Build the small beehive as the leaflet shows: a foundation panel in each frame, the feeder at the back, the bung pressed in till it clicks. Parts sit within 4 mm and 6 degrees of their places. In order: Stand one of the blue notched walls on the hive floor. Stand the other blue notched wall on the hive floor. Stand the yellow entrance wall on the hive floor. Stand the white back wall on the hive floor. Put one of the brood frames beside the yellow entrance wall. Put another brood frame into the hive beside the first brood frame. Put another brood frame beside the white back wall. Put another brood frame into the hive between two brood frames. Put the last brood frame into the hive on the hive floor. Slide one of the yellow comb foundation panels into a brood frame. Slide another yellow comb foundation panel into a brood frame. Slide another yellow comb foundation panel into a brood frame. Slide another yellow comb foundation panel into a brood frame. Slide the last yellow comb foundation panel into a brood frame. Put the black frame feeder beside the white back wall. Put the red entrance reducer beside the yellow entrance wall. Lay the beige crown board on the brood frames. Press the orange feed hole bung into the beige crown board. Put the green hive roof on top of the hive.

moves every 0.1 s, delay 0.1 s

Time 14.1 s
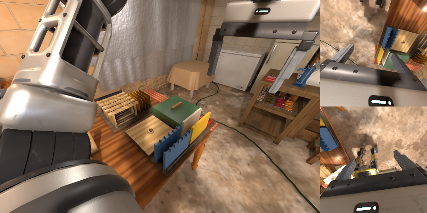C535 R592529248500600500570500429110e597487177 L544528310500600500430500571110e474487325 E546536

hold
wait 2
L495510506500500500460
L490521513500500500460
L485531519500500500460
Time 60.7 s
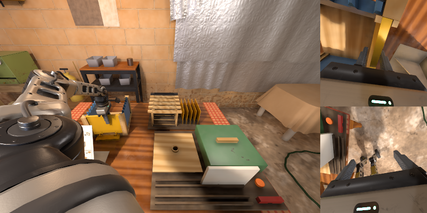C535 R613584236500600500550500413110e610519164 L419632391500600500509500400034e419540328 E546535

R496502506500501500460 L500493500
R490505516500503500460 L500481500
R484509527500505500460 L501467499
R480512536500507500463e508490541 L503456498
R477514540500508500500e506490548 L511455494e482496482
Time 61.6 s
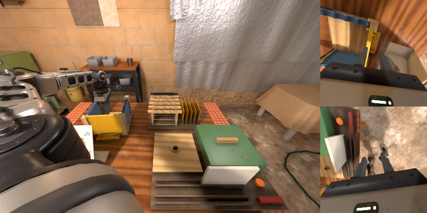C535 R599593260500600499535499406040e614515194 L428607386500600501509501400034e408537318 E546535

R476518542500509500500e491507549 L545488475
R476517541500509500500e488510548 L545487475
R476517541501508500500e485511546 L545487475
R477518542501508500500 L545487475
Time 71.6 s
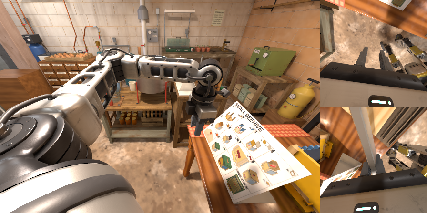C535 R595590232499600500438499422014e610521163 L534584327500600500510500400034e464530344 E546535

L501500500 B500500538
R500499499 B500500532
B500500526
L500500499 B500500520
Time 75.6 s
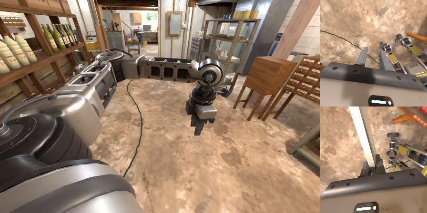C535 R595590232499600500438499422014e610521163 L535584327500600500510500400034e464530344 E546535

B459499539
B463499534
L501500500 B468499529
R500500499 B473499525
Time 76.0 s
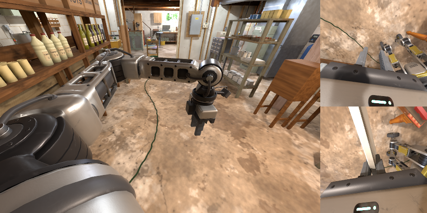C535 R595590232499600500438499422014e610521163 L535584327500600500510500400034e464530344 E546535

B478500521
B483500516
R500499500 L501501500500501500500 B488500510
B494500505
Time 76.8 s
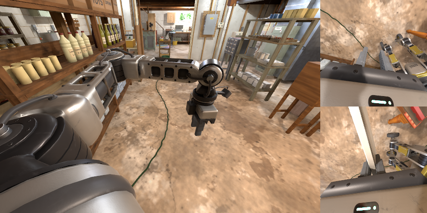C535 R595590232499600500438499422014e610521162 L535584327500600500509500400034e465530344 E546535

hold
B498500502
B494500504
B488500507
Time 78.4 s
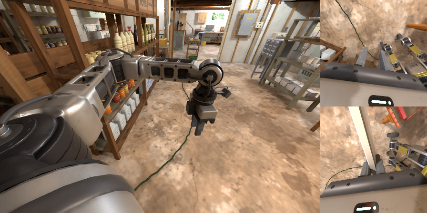C535 R595590232499600500438499422014e612521163 L535584327500600500509500400034e468530347 E546535

B438498539
B436498541
R500499500 B434498542
B432497543
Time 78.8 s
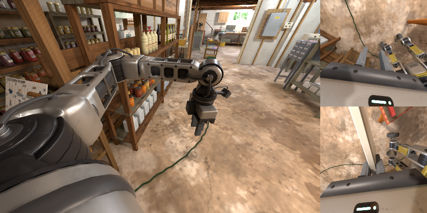C535 R595590232499600500438499422014e612521163 L535584327500600500509500400034e469530347 E546535

B430497545
B428497546
B427497546
L499500500 B427497546
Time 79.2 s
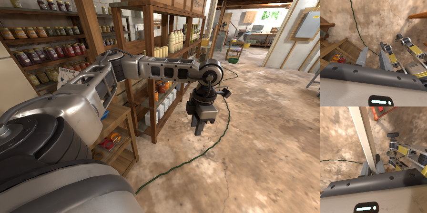C535 R595590232499600500438499422014e612521164 L535584327500600500509500400034e470530347 E546535

B426497547
B426497547
B426497547
B427496547
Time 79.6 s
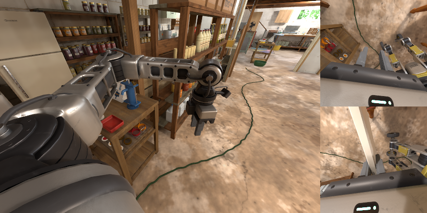C535 R595590232499600500438499422014e612521164 L535584327500600500509500400034e470530348 E546535

B428496546
B429497545
B430498545
B431498544
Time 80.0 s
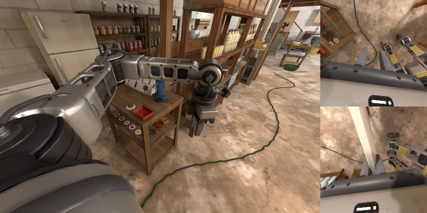C535 R595590232499600500438499422014e612521164 L535584327500600500509500400034e469530347 E546535

B433497542
B436497541
B438498540
B441498538
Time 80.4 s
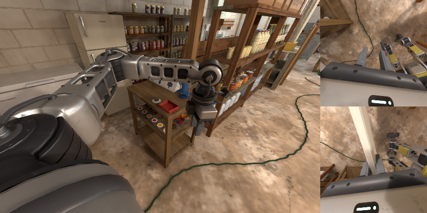C535 R595590232499600500438499422014e612521164 L535584327500600500509500400034e469530347 E546535

B444498536
B447498534
L501500500 B450499531
B454499529
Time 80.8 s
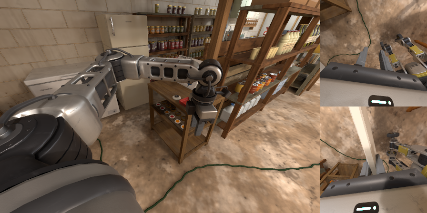C535 R595590232499600500438499422014e611521164 L535584327500600500509500400034e468530347 E546535

B458499527
L501500500 B461499525
B465499522
B470500519
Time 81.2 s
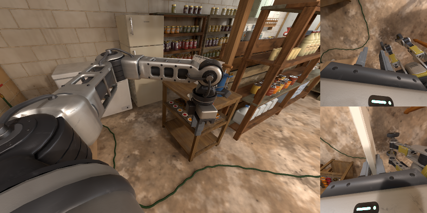C535 R595590232499600500438499422014e611521163 L535584327500600500509500400034e467530346 E546535

B475500516
R501500500 B479500513
L501500500 B484500510
R500499499 L501500500 B489500507
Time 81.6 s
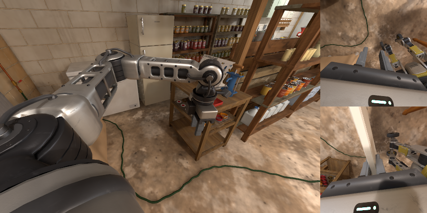C535 R595590232499600500438499422014e611521163 L535584327500600500509500400034e466530345 E546535

B493500505
hold
hold
hold
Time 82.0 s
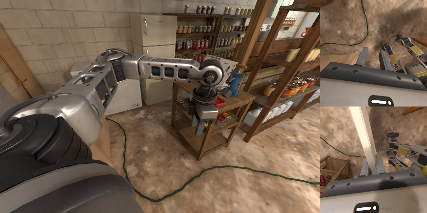C535 R595590232499600500438499422014e610521163 L535584327500600500509500400034e465530344 E546535

hold
hold
hold
B497500503
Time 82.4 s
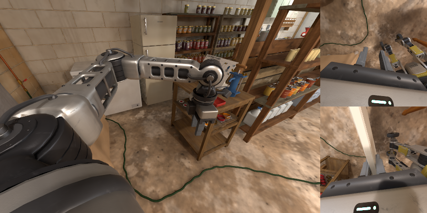C535 R595590232499600500438499422014e610521163 L535584327500600500509500400034e465530344 E546535

B491500508
B485500513
B480500517
B474499522
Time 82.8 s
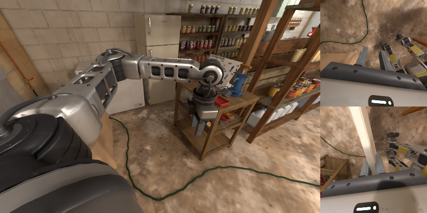C535 R595590232499600500438499422014e610521163 L535584327500600500509500400034e466530345 E546535

B469499527
R499499500 B464499532
B459499536
L499500500 B454498540
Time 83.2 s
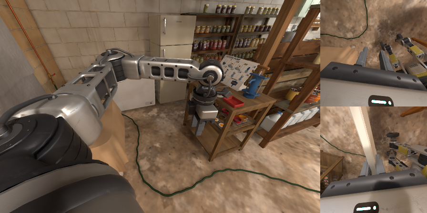C535 R595590232499600500438499422014e611521163 L535584327500600500509500400034e468530346 E546535

B450498544
B446498547
L499500500 B442497550
B439497554
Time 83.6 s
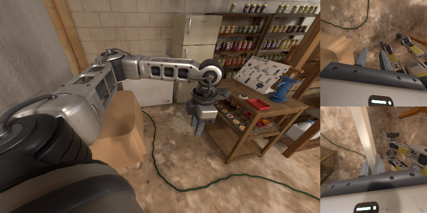C535 R595590232499600500438499422014e611521163 L535584327500600500509500400034e469530347 E546535

B436497556
R500499500 B433497558
B431496560
B430495562
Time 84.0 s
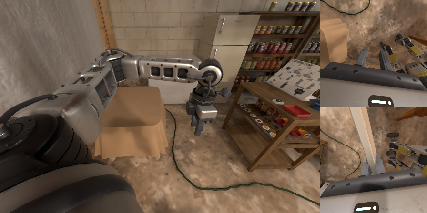C535 R595590232499600499438499422014e612521163 L535584327500600500509500400034e470530347 E546535

B429495563
B428496563
B427496564
B427496564
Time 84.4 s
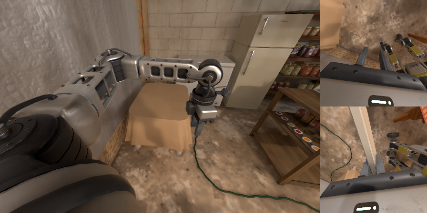C535 R595590232499600500438499422014e612521163 L535584327500600500509500400034e470530348 E546535

B428496563
B429496562
B431496561
B433496559
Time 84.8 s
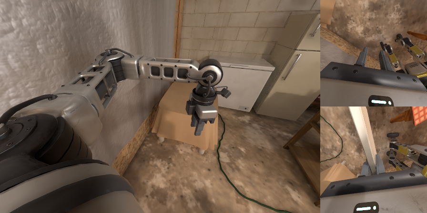C535 R595590232499600500438499422014e612521163 L535584327500600500509500400034e470530347 E546535

B435497557
B437497555
B441497552
B444497549
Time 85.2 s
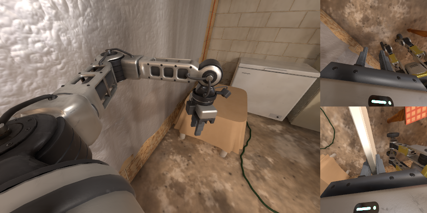C535 R595590232499600500438499422014e612521163 L535584327500600500509500400034e469530347 E546535

B448498545
B452499541
B457499538
B462499534
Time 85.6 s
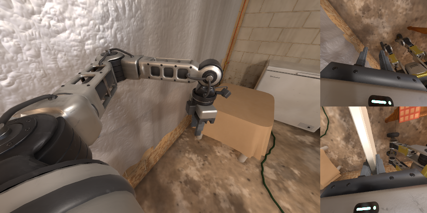C535 R595590232499600500438499422014e611521163 L535584327500600500509500400034e468530346 E546535

L501500500 B467499529
B472499524
B477499520
B483500515
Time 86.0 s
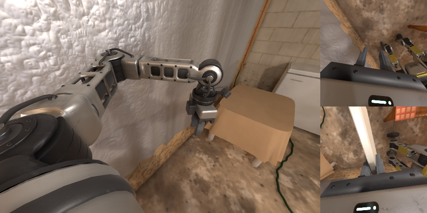C535 R595590232500600500438499422014e611521163 L535584327500600500509500400034e466530345 E546535

R501500499 L501500500 B489500510
B495500505
hold
R500499500 B499500501
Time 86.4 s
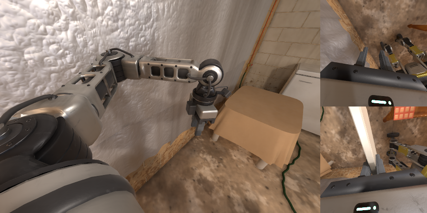C535 R595590232499600500438499422014e610521163 L535584327500600500509500400034e465530344 E546535

B498500502
B497500503
L500500500 B496500503
B495500504
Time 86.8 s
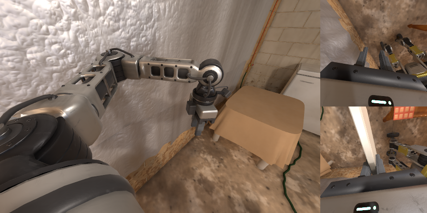C535 R595590232499600500438499422014e610521163 L535584327500600500509500400034e465530344 E546535

B494500505
B493500505
B493500506
B493500507
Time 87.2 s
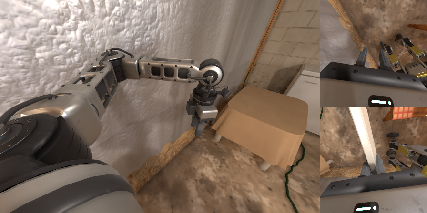C535 R595590232499600500438499422014e610521163 L535584327500600500509500400034e465530345 E546535

B492500507
B491500507
B490500508
B490500509
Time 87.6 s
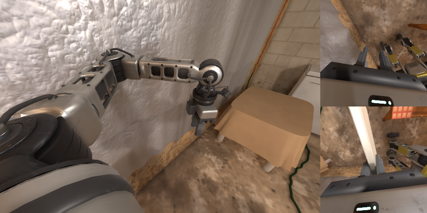C535 R595590232499600500438499422014e610521163 L535584327500600500509500400034e465530345 E546535

B490500509
B490500509
B490500509
B490500509
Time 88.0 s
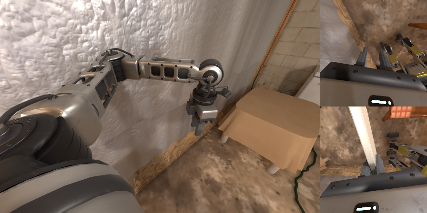C535 R595590232499600500438499422014e610521162 L535584327500600500509500400034e465530345 E546535

B489500509
B489500509
B489500509
B490500509
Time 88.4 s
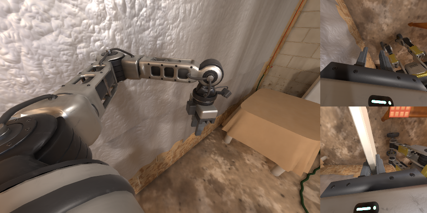C535 R595590232499600500438499422014e610521163 L535584327500600500509500400034e466530345 E546535

B490500509
B491500509
B491500508
B492500507
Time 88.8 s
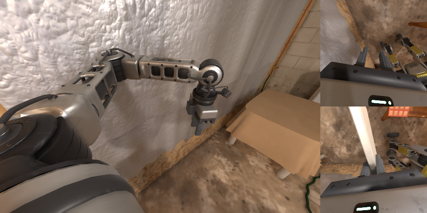C535 R595590232499600500438499422014e610521163 L535584327500600500509500400034e465530345 E546535

B492500507
B493499507
B493499506
B494500505
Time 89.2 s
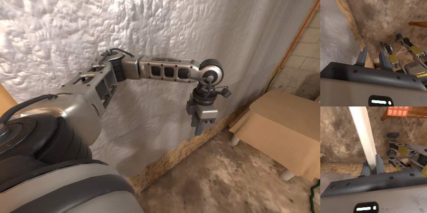C535 R595590232499600500438499422014e610521163 L535584327500600500509500400034e465530345 E546535

B495501504
B496500503
B497500503
B497500502
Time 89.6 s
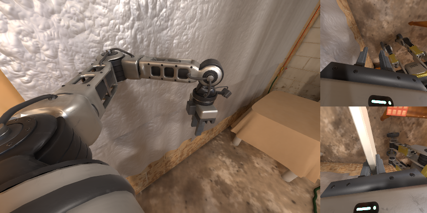C535 R595590232499600500438499422014e610521162 L535584327500600500509500400034e465530344 E546535

B498500501
hold
hold
hold
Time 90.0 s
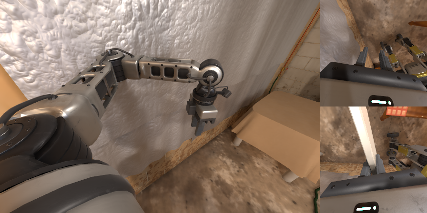C535 R595590232499600500438499422014e610521163 L535584327500600500509500400034e465530344 E546535

hold
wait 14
B497500500
B488500499
B476500498
